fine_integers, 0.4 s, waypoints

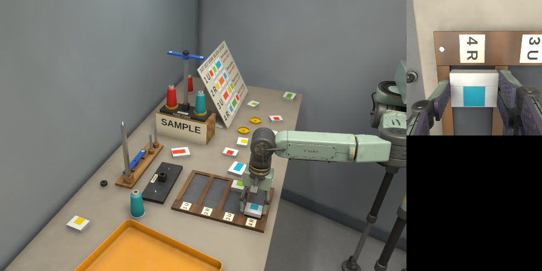R 640 403 41, 0 0 -100, 100 -6 0, 54. Base. Camera 595 1288 859, 20 -82 -54, -97 -26 3
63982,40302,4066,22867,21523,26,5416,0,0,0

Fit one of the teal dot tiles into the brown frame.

63931,40496,3666,22899,21475,7,4498,1,0,0
